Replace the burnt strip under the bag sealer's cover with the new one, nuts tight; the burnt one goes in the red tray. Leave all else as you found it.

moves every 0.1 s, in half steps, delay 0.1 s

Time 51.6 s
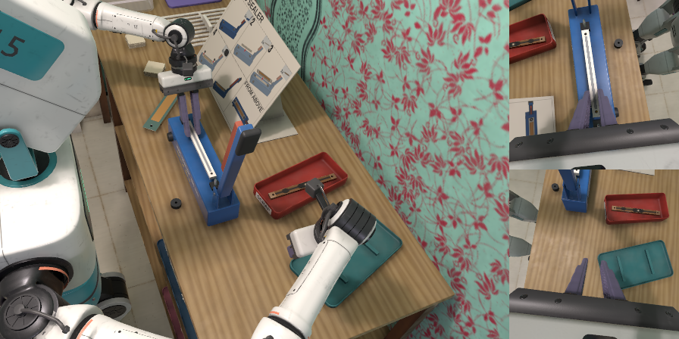C550 R546719382487593535593500536029e511667298 L482736476515593466408500460017e397674511

L500510500e498496500
L500508500
hold
L500502500
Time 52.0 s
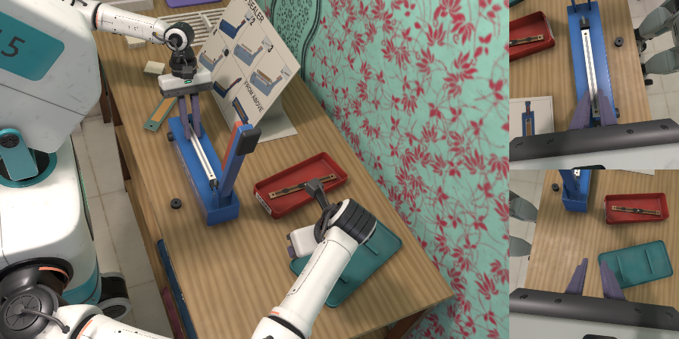C550 R546719382487593535593500536029e511667298 L482738476515593466408500460017e397673511

hold
hold
L500502500500500500512
hold
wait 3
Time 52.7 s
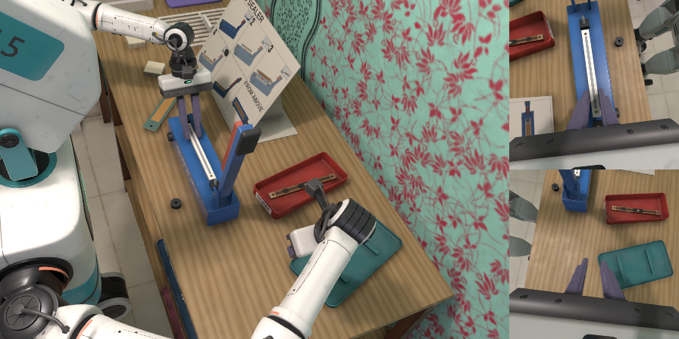C550 R546719382487593535593500537029e511667298 L482738476515593466408500460029e397673511

hold
L500496500
L500476500
L498454506500504500529
L488444527500512500500
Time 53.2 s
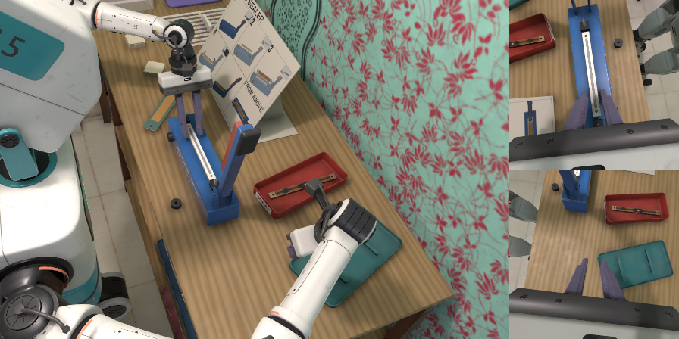C550 R546719382487593535593500536029e511667298 L482735476515593466408500461029e397673511

L480450551500520500500
L470470570500528500500
L463492583500534500500
L461502589500536502500
